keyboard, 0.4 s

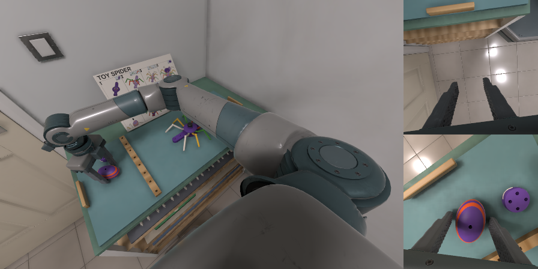R -387 552 272, 0 100 0, 1 0 100, 74. L -567 460 48, 1 100 0, 67 0 -74, 50. Base. Head -39 49. Camera 1388, 0 76 65, 100 0 0

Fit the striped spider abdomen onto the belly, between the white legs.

R> a1 x28
